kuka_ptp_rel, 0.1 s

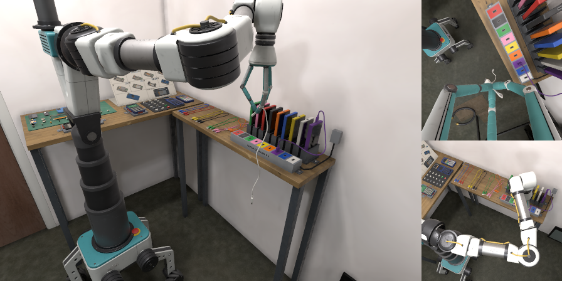R joints 107 81 -92 118 100 -104 99, 437 -456 1075, -5 -2 -100, 47 -88 -1, 0, tips 0 -4 196, 5 4 199, -6 4 199. Torso joints 382. Base. Camera -181 -922 1358, 58 66 -47, 75 -66 0

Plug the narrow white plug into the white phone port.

PTP_REL {A1 0.81, A2 -2.51, A3 -2.64, A4 -1.24, A5 -4.34, A6 0.12, A7 3.86}
GRIP(22.6)
